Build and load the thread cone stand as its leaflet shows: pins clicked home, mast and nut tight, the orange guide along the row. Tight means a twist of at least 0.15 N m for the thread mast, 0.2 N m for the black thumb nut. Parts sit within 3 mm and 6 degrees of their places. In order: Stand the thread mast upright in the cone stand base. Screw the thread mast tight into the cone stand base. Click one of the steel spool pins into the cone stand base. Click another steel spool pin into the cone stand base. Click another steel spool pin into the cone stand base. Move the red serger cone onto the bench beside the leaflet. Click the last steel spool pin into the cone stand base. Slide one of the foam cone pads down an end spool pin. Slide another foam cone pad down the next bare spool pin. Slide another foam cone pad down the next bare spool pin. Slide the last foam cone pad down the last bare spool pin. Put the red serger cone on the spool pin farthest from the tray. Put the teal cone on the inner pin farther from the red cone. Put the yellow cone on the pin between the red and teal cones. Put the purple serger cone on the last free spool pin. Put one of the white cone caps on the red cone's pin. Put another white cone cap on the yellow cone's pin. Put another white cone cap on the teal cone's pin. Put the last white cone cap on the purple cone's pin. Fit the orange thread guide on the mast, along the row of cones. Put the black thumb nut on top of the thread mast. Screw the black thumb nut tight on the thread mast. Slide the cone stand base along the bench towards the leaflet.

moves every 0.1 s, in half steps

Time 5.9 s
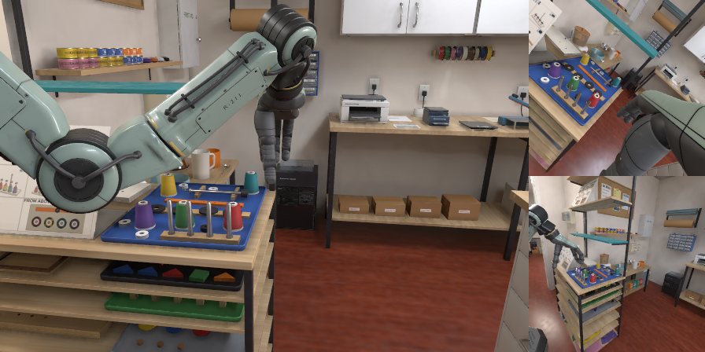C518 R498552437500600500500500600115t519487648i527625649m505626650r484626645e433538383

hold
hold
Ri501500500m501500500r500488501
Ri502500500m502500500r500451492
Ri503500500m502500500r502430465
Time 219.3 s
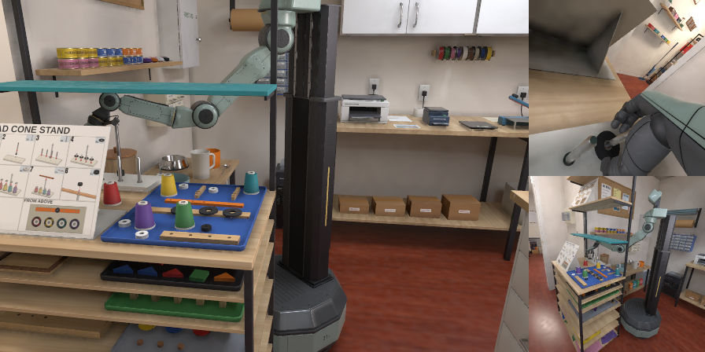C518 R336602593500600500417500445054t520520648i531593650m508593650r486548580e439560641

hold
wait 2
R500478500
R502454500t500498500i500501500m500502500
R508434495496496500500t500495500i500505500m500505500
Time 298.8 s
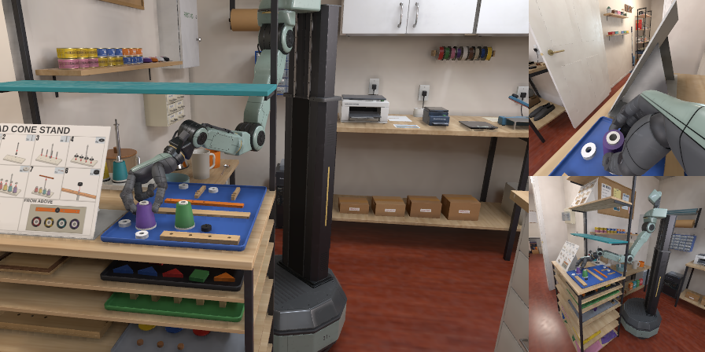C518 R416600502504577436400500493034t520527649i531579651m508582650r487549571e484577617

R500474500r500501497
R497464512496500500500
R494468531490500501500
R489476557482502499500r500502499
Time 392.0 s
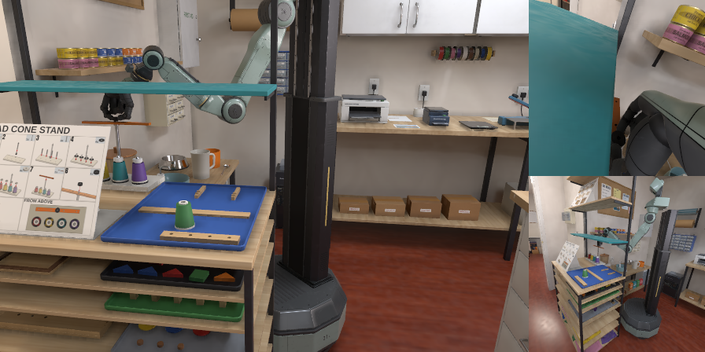C518 R366561606491597476407500535012t523534628i523578631m508553579r487550571e465556642

R496500502500422500500t500495500i500504499
R496500500500422500500
R496500498498422500500m500500501
R496500498498422500500t499500500m500499505r500499504
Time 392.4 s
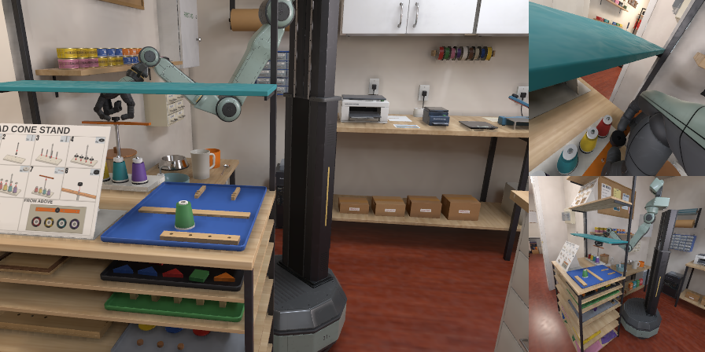C518 R366561606506597476403500477019t523530628i523582630m508553580r487550572e461555650

R496498498498422498500t500501500m500500507r500499506
R496498498498424498500m500500507r500499506
R496498498498424500500m500500505r500500504
R498498498498422500500m500500504r500500503
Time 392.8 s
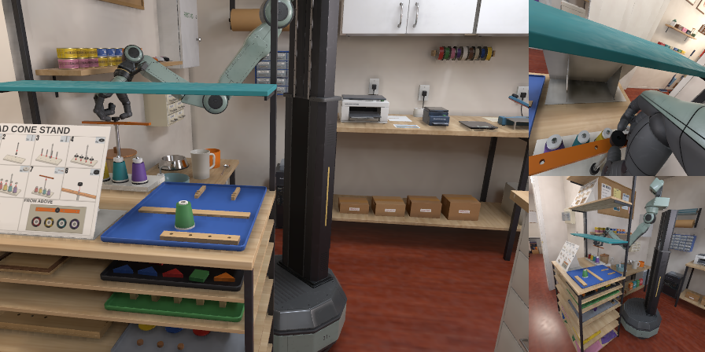C518 R366561606519597483432500427017t523531628i523582630m508552588r487548579e449548653

R498498496498424500500t500503501i500497501
R498498496500426498500t500504501i500495501
R500498498500460498500t500504500
R500498500498520500500t499503500
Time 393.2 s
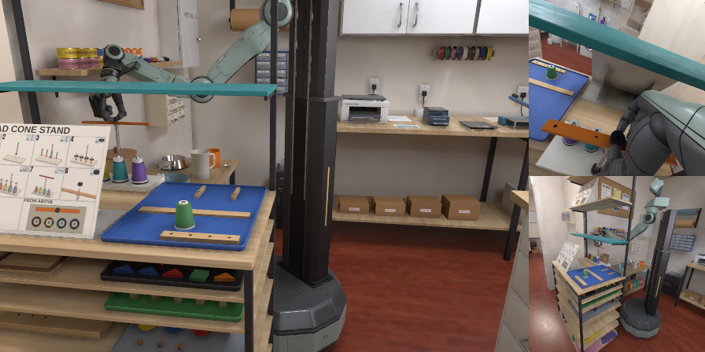C518 R365561606524597491463500407012t523534629i523577631m508552590r487548580e437537653

R502498504500562500500t499499499i500498499m500500499r500500499
R504498504500574500500t500502498i501495497m500500497r500500497
R504500502500578500500t501506497i501492496m500499496r500500496
R502500502500578500500t501508497i502490495m500500496r500500496
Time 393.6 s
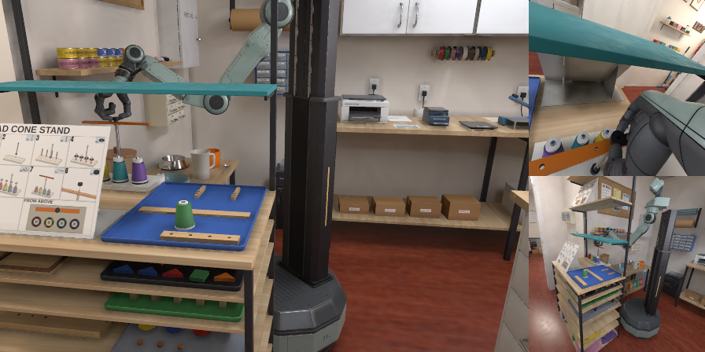C518 R366561606517597480424501435010t522535627i524576630m508552587r487548577e450549653

R502500502500576502500t501508498i502490496m500500496r500500496
R504498502500576502500t501507498i501492497m500500496r500500497
R504498502500578500500t501506499i501493498m500500496r500500497
R504500500502578500500t501504499i501494498m500500496r500501497
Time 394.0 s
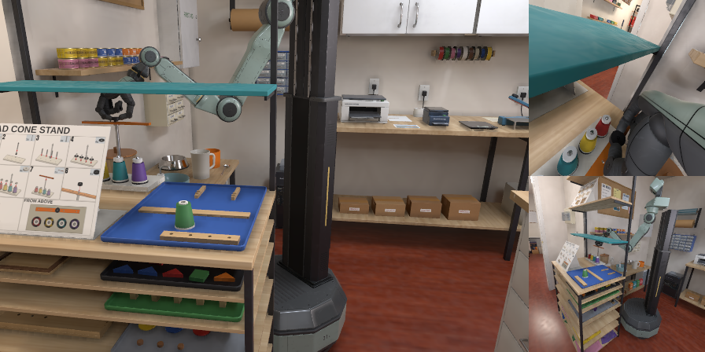C518 R366561606502596473400501497009t522536628i523576631m508552581r487549572e461555649

R504500500502576502500t500502499i501495498m500500496r500501497
R504500500502576502500t500501499i501496498m500501497r500501497
R504500500502578500500t500501500i500498499m500500499r500500499
R502500498502578500500t499500500i500499500m500500502r500499502
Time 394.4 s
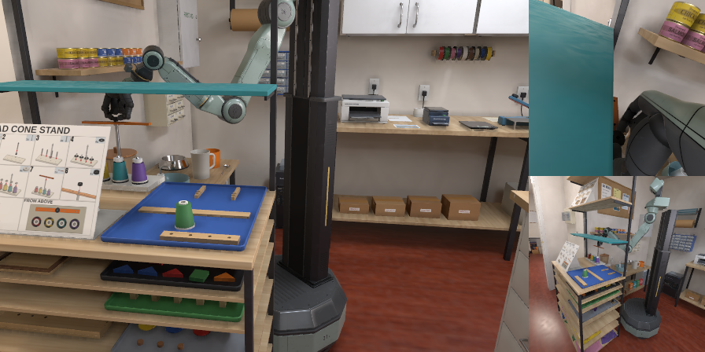C518 R366561607486596477415501553010t523535628i524577631m508553578r487549570e465556641

R500500498502548500500t500499500i499500500
R498500500502486500500i500501500
R496500502502440500500t500499500
R496500504500424500500t500498500i500501499
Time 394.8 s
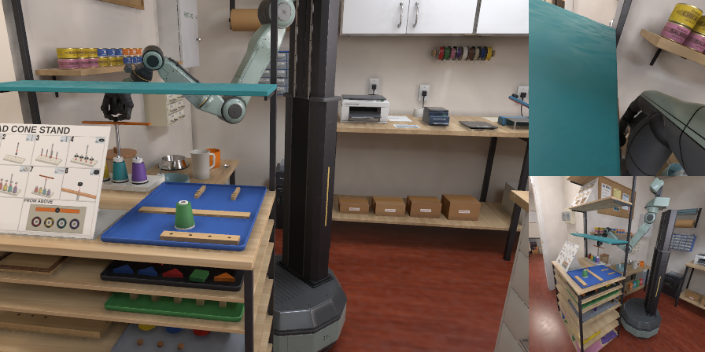C518 R366561606488597477411500545012t523534628i523578631m508552580r487549572e465555641

R496500502498422500500t500494501i500504499
R496500500498422500500
R496500498500422500500t500497500m500500501r500500501
R496498498498422500500t500501499i500502500m500500505r500500504
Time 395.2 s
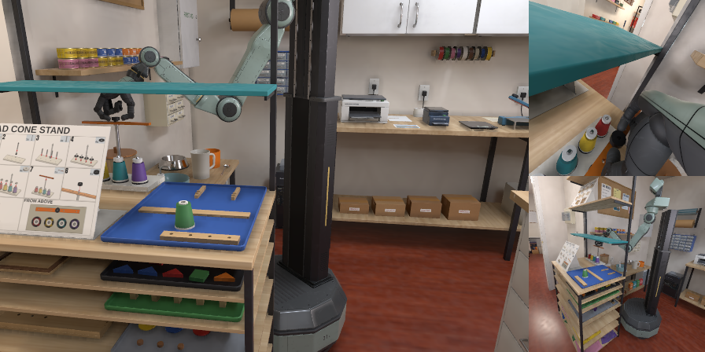C518 R366561606506597476402501480019t522529629i523582630m508552581r487549572e461555649

R496498498498422500500m500500507r500500506
R496498500498422500500t500502500m500500506r500500505
R496498498498422500500m500500504r500500504
R498498498498424500500i500499500
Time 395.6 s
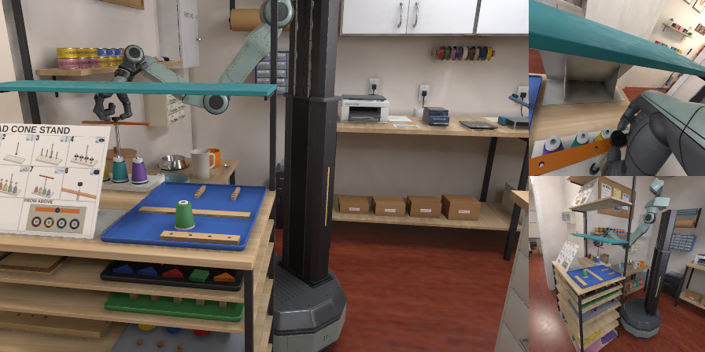C518 R366561606517597481425500434018t522530629i523583631m508552588r487548578e450548653

R498498496498424498500m500500502
R498498496500424498500
R498498498500438500500
R500498498498468500500
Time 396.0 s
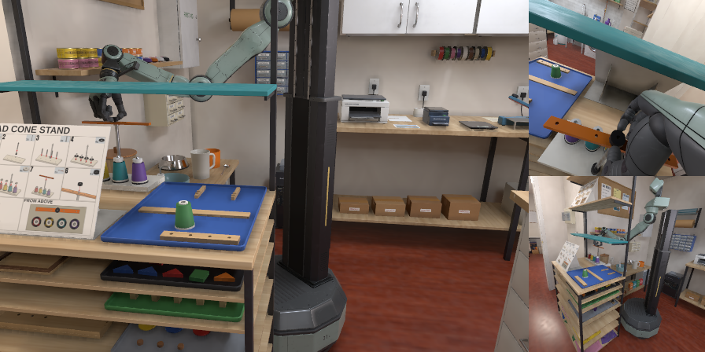C518 R366561606525597493473500404017t522531629i523582630m508552590r487548580e436536653

hold
hold
R500498500500500500500
R500500500
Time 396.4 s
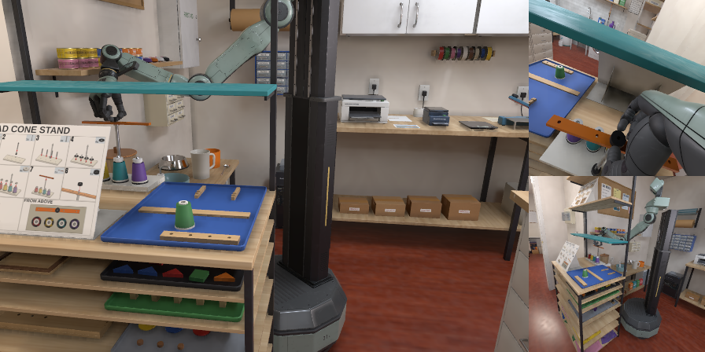C518 R366561606525597493474500403017t522531629i523582630m508552590r487548580e435535653

Rt500502500i500497500
R500500500t500504500i500495500
Rt500504500
Rt500503500
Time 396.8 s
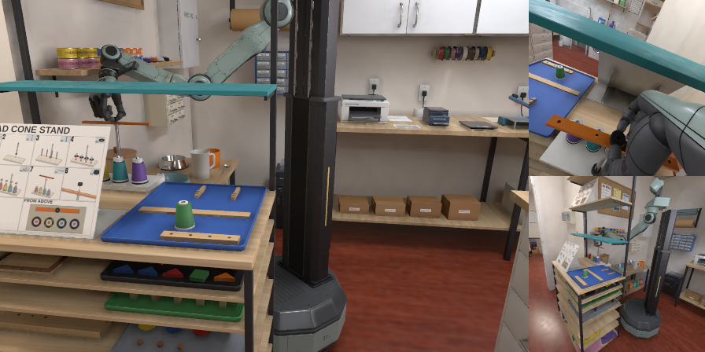C518 R366561606525597493474500403012t522534629i523578631m508552590r487548580e435535653

Rt500501499i500498499m500500499r500500499
Rt500505497i501494497m500500496r500500497
Rt501508496i502491495r500500496
Ri502492496m500500496
R500498500500512500500t501509497i502491497m500500496r500500497
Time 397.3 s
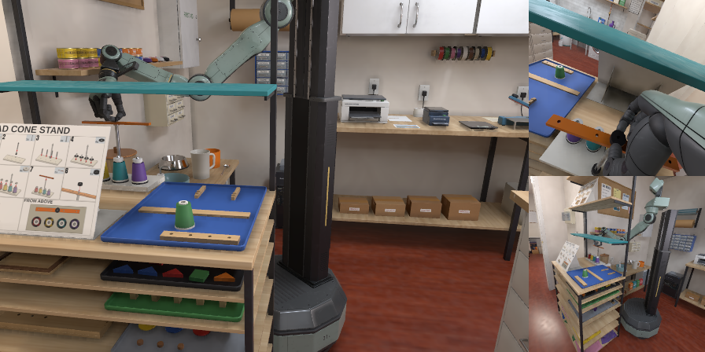C518 R366561606525597493474500403010t522535628i524576629m508552586r487549576e435535653

R500498502500540500500m500500496r500500497
R502498504500564500500t501507498i501492498m500500496r500500497
R502498504500574500500t501506498i500494498m500500496r500501497
R502500502500576500500t501504499i500495498m500500496r500501497
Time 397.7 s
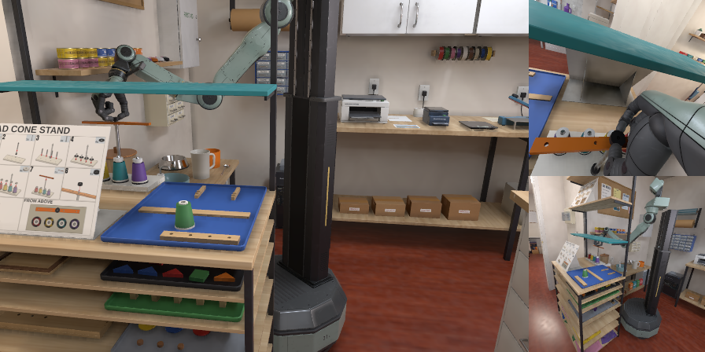C518 R366561606521596485442500419010t522535628i524576631m508552581r487549573e446545654

R502500502500576500500t501503499i500497498m500500497r500501497
R502500502502576500500t501501499i500498499m500501498r500501498
R502500502502576500500i500498499m500501500
R502500502502576502500t500500499i500498499m500500503r500500502
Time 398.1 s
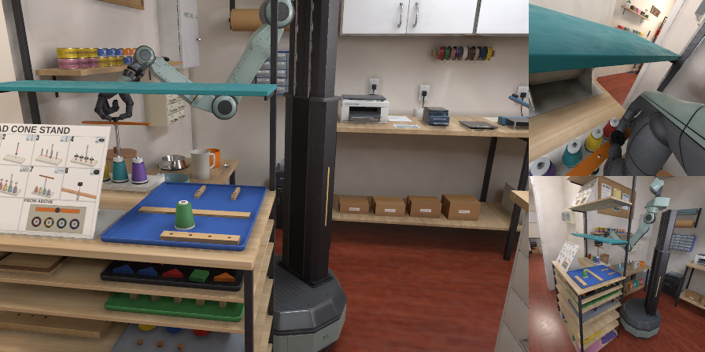C518 R366561607508596475404501472011t522535629i523576631m508553577r487550569e459554651

R504500500502576502500m500500504r500500503
R504500498502576500500m500500504r500499504
R504502498502576500500t501502499
R504502498502576500500r500500501
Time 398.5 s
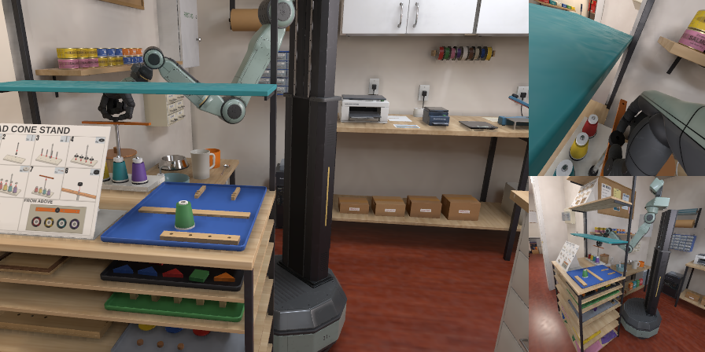C518 R366561607492596475405500531011t522535628i523576630m508553582r487549573e465556644

R502500498502576498500t500501500i500499500m500500499r500501498
R502500498502556498500t500499500i500501500
R498500498502498500500t500498500
R496502500502446498500i500501500m500500499
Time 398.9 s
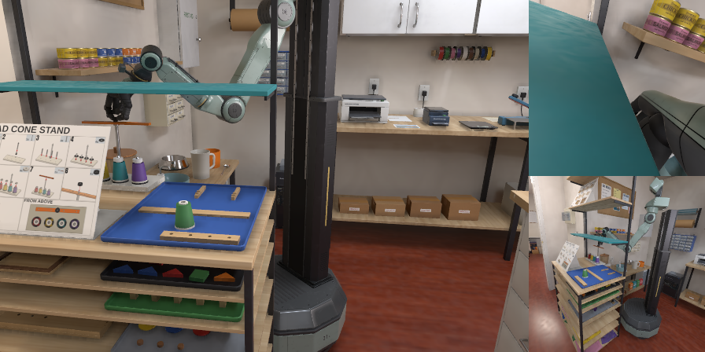C518 R366561606484596478419500559012t522534628i523577631m508553581r487550571e465555639

R496502504502426498500t500498500i500501500
R496500504500422500500t500496501i500504500
R496502500500422500500
R496502498500420500500t500498500i499503500m500500502r500499501
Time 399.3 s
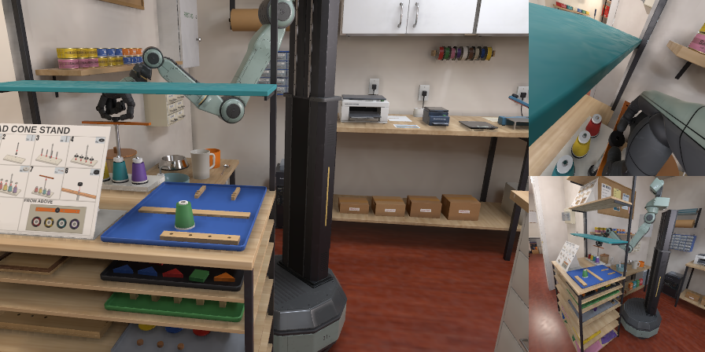C518 R366561607497597474401500513017t522530629i523580631m508553580r487550571e463556647

R496500498500420500500t500501500m500499505r500499505
R498500500498422500500m500500506r500499506
R498500500498422498500m500500506r500499506
R498500498500422498500
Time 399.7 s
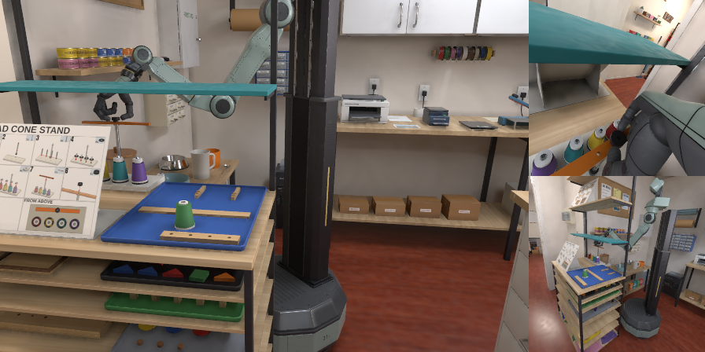C518 R366561606513597478414500448018t522531629i523582631m508553587r487549577e454551653

R496500496500422500500m499500503
R498500496498422498500t500502500i500497500r500500501
R498498498498424498500t501505500i501495500m500500501
R500498500498440500500
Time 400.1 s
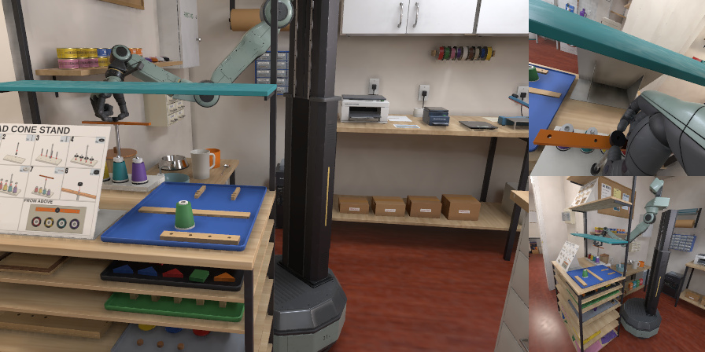C518 R366561606523597488451500413016t522532629i523581631m508552589r487548579e439540653

R500498500500496500500t500501499i500499499
R500498502500548500500t500501498i500498498m500500499r500500499
R504498504500570500500t500505497i501494497m500500496r500500497
R504500504500576500500t501509496i502491496r500500496
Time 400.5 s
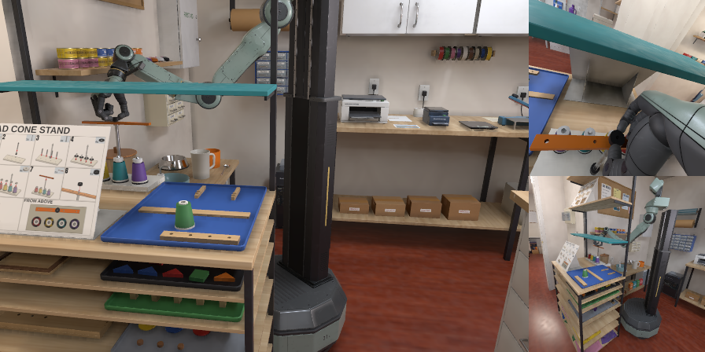C518 R365561606522597486445500417012t522534628i523577629m508552589r487548579e445545654

R504500502500578500500i501492497m500500496
R504500502500576500500t501508498i501491497m500500496r500500497
R504500500500576500500t501508498m500500496r500500497
R504500500500576500500m500500496r500500497
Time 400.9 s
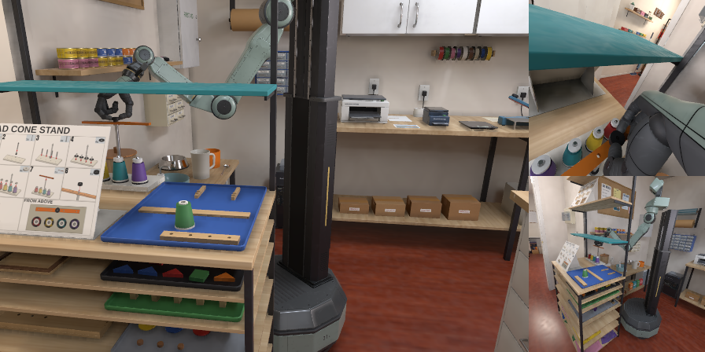C518 R366561607508596475405500469010t523536628i524576630m508553582r487549574e458554651

R504502500502576500500t500506498i501493497m500500496r500501497
R502502500502576500500t500504499i501494498m500500496r500501497
R504502498502576500500t500503499i501495498m500500497r500501497
R504502498502576500500t500502500i500497499
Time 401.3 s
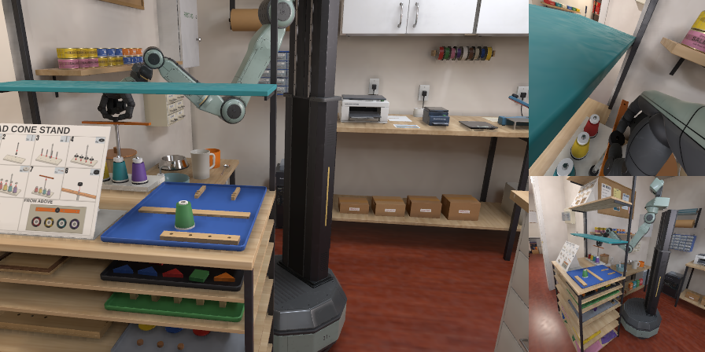C518 R366561607493596474404500527010t522536628i524576630m508553578r487550570e465556645

R502502498502576500500t500501500i500499500m500500501r500500501
R502502498504566498500t500500499i500501500m500500502
R500502498504512498500t500499500
R496502500502452498500i500501499
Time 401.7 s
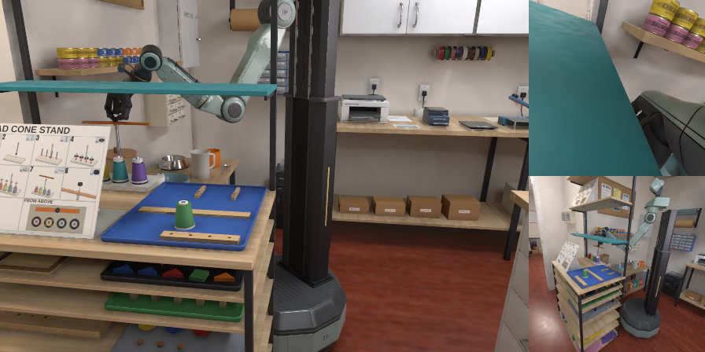C518 R366561606483596479423500564011t522535628i523577631m508553579r487550571e464554638

R496502504500428498500t501498500
R496500504500422500500t500496500i499503500
R496500500500422500500t500496500i500504500
R496500498500422500500
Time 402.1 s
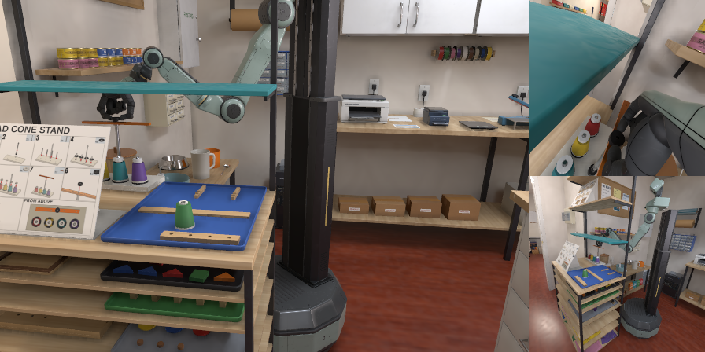C518 R366561607498597475400500508017t522531628i523580630m508553579r487550571e464556647

R496502498498422500500t500499500i500502500m500500504r500499504
R496500498498422500500t500501500m500500507r500499506
R496498500498422500500t500501500m500500507r500499506
R496500498498422498500m500500506r500500504
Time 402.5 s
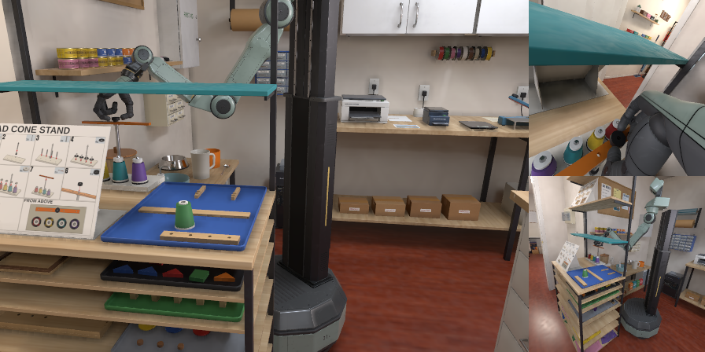C518 R366561606511597477410500457018t522530628i523582630m508552584r487548576e454552652

R496500496500422498500r500500503
R498498496500424500500m500500502
R498498498498424500500
R500498498498430498500m500500501
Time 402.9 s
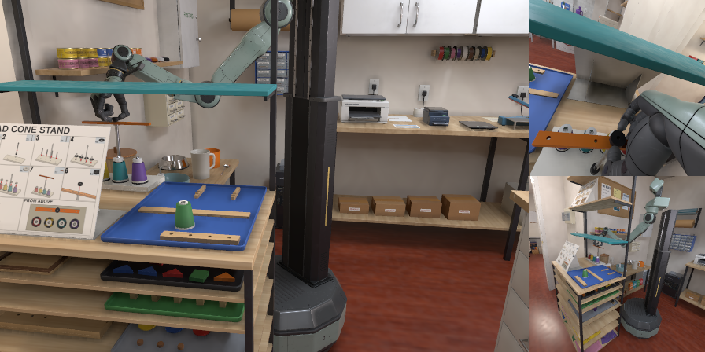C518 R366561606523597489455500411018t522531628i523582630m508552589r487548579e440541653

R500498498498456498500
R500498498500484500500
hold
hold
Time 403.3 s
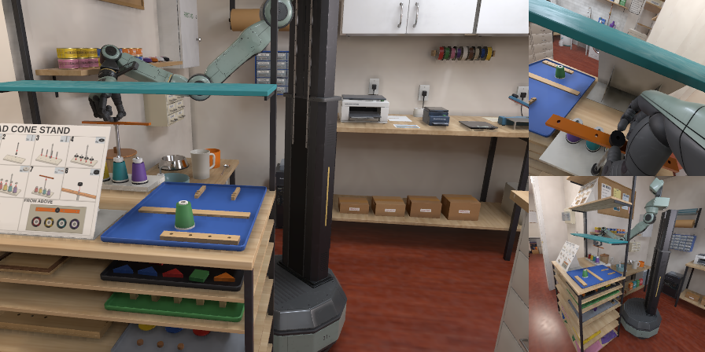C518 R366561606525597493474500403018t522531628i523582630m508552590r487548579e435535653

Rt500501500i500499500
Rt500505500i500495500
hold
hold
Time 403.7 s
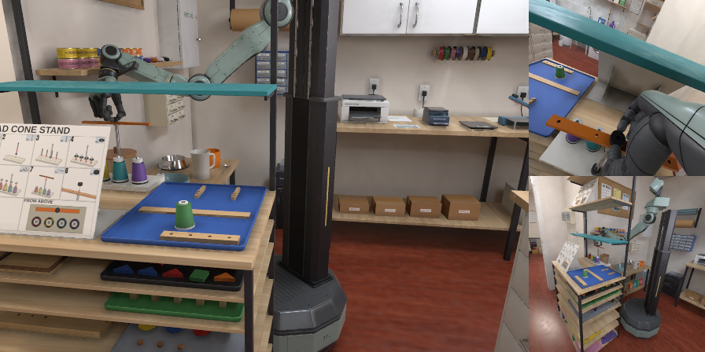C518 R366561606525597493474500403013t522534629i523579631m508552590r487548579e435535653

Rt500500499i500499499
Rt500503498i501495498m500500497r500500497
Rt501507497i502492496m500499496r500500496
R500500500t501508497
R500500500500504500500t501510497i501491497m500500496r500500497
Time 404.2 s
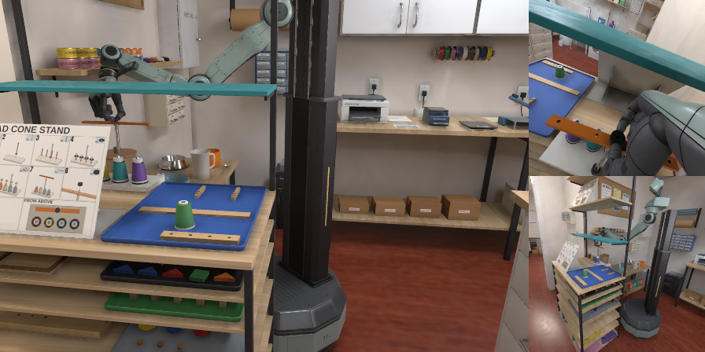C518 R366561606525597493474500403011t523535628i524577630m508552586r487548576e435535653

R502500502500528500500m500500496r500500497
R502498504500556500500m500500496r500500497
R502500504500572500500t501508497i501493497m500500496r500501497
R502500502500576500500t501507498i501494497m500500496r500501497
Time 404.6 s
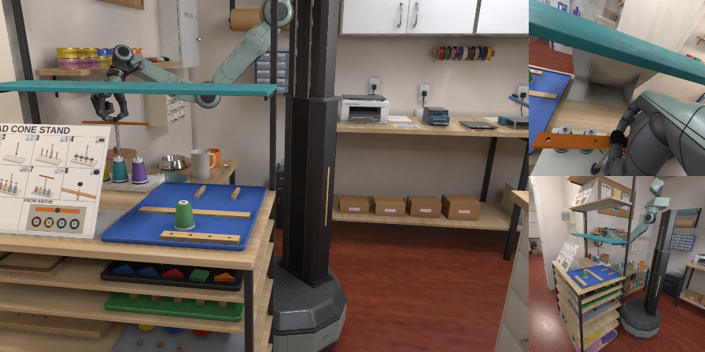C518 R366561606521597485441500420010t522535628i523576630m508552581r487549572e444544654

R502500502500576500500t501505498i501495498m500500496r500501497
R502500502500576500500t501504499m500501497r500501497
R504500502502576500500i500496499
R504500500502576500500t501503499i500497499m500502499r500502498
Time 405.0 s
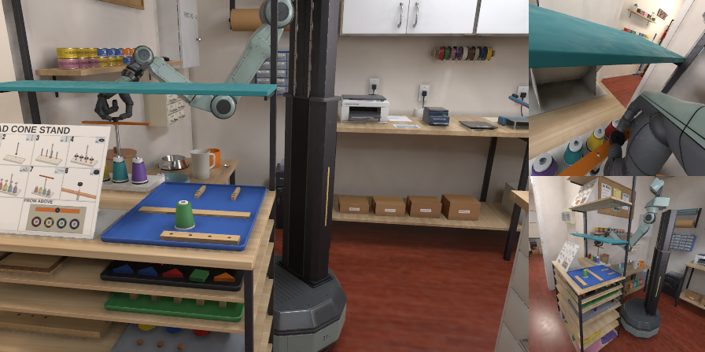C518 R366561607509596475406501466011t522535629i523577631m508553577r487550568e458554652

R504502500502576502500r500501499
R504502500502576502500t501502499m500500501r500500501
R502502500502576500500i500497498m500500502r500499502
R502502498502576500500i501498499
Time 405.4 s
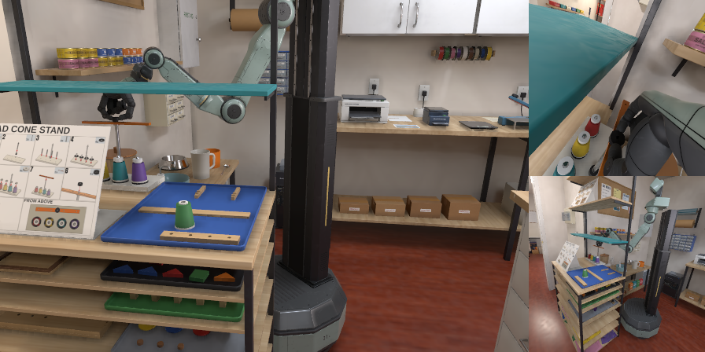C518 R366561607494596474403500525011t522535628i523577631m508554577r487551569e465556645

R502500498502576500500t500501500i500499500m500501500r500501500
R502500498502572498500t499500500i500500501m500500498r500501498
R500502498502524498500t500499500i499501500
R496502500504462500500r500500499
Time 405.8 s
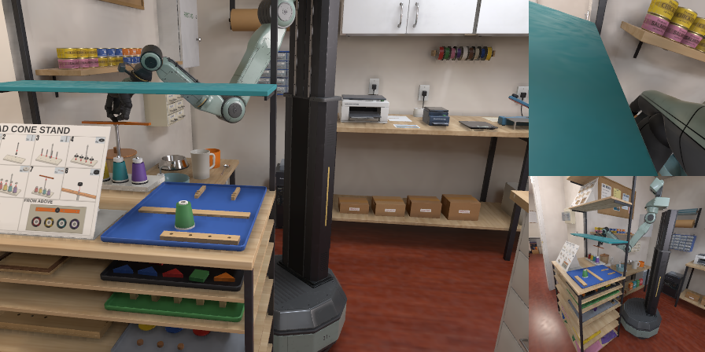C518 R366561606483596479422500562012t521534629i523578631m508554576r487552568e465554638

R496502504502430498500t501498500i500502500
R496500504500422498500t500497500i500503500
R496500502500422500500t500496501i500504500
R496500498500422500500t500497500m500500502r500499502
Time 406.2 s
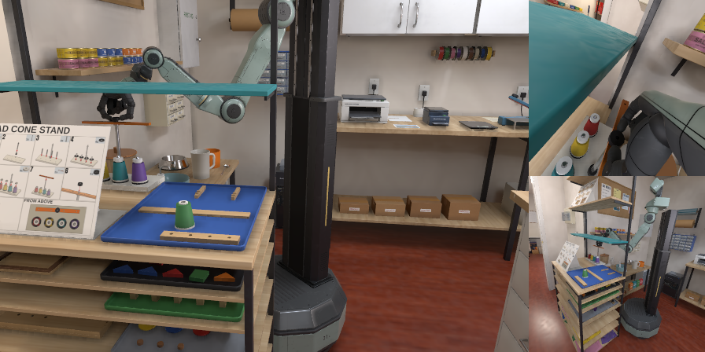C518 R366561607497597475401500511018t522531629i523581631m508554576r487551567e464556647

R496500496500422500500t500499500m500499507r500498506
R496500498498422500500t500501499i500500499m500500507r500497508
R496500500498422500500t500501500m500500507r500498508
R496500500498422498500m500500506r500499506
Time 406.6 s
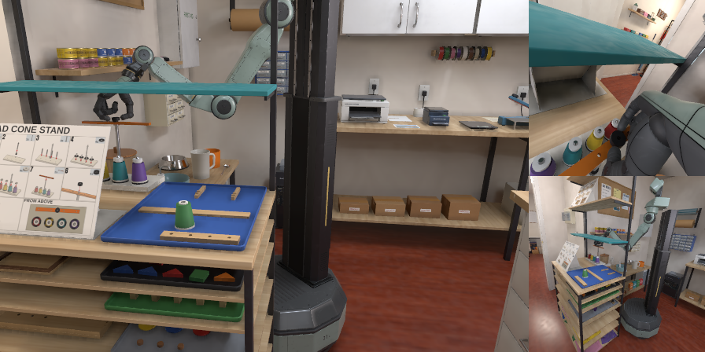C518 R366561606512597478412500453018t522530629i523582630m508553584r487548576e455552652

R498500498498424498500m500499505
R498500496500424500500t500501500i500499500m500499504r500500502
R498498496500424500500t500504500i500496500
R500496496498426498500t500505500i500495500
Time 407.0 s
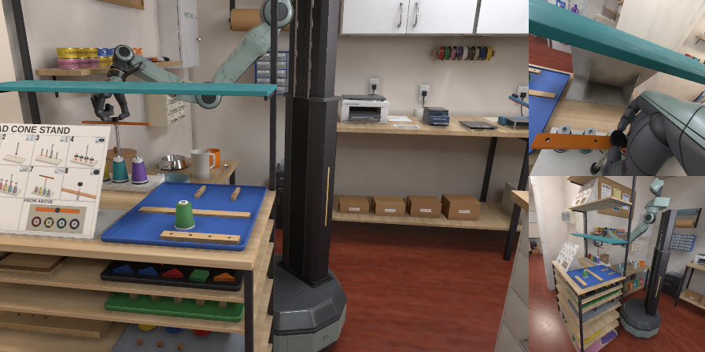C518 R366561606522597488452500412016t522532629i523581630m508552589r487548579e441541653

R500498500498470498500
R500498502500532500500t500499500i500499500
R502500504500566500500t501503498i501497498m500500498r500501498
R504500502500576500500t501507497i501493497m500499496r500500496
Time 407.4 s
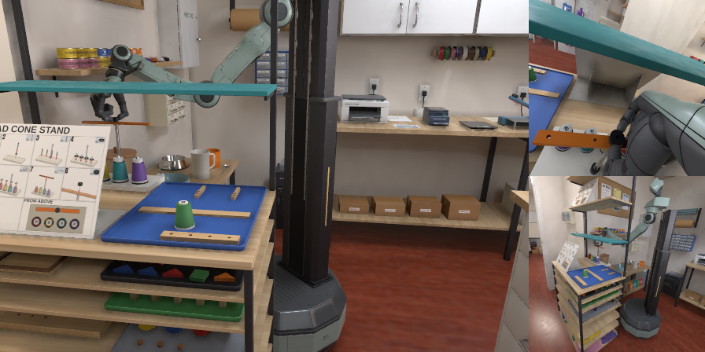C518 R366561607522597485444500417012t522534629i523578630m508552589r487548579e443544654

R504500502500578500500t501508496i501492496
R502500502500576500500t501508497i502491497m500500496r500500497
R502500502500576500500t501508498m500500496r500500497
R504498500502576502500i501491497m500500496r500500497
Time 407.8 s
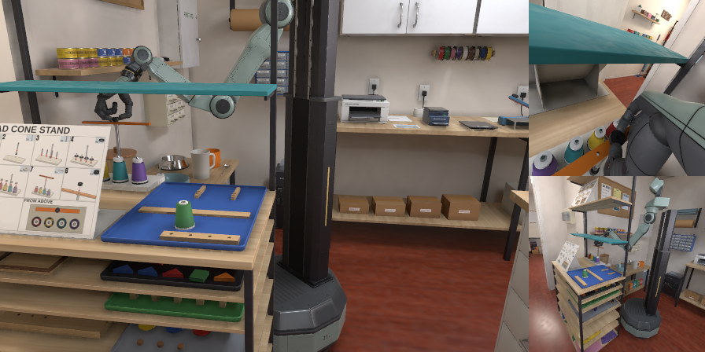C518 R366561607510596475407501463009t522536628i524576630m508552584r487549574e457553652

R504500500502576502500t501507498i501493497m500500496r500500497
R504500500500576500500t501505498i500494497m500500496r500501497
R504500500502576500500t501503499i501496498m500500496r500501497
R502500498502578500500t501502500i500497499m500501497r500501497
